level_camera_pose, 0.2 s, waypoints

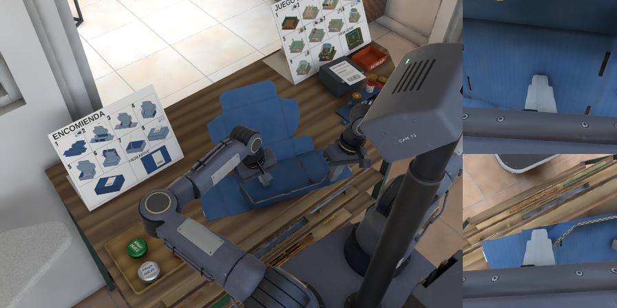R 266 1099 855, -25 97 -9, -91 -26 -32, 0. L 65 1134 867, 26 96 10, -90 28 -32, 0. Base. Camera 1150, -3 76 65, 100 3 0
R567775464475597491409474468000 L516784467526596510410528468000 B500500500

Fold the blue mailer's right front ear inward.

R552773468475596491409473467000 L516784467526596509410528468000
